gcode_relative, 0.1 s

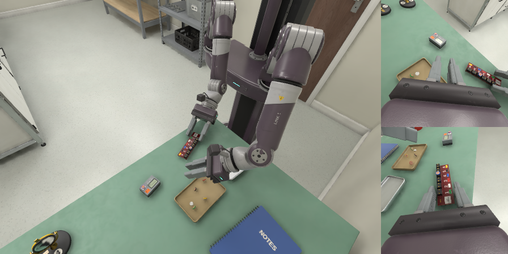R 459 163 21, 78 37 -50, 43 -90 -1, 46. L 583 300 80, 63 -53 -57, -66 -75 -3, 20. Camera 756 526 628, -39 -52 -76, -81 59 2

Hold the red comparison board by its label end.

T1 G91 G1 X0.4 Y0.1 Z-0.6 A-0.1 B0.0 C0.2 S45.9
T2 G91 G1 X-12.4 Y-16.6 Z0.0 A0.4 B0.3 C-4.0 S21.8
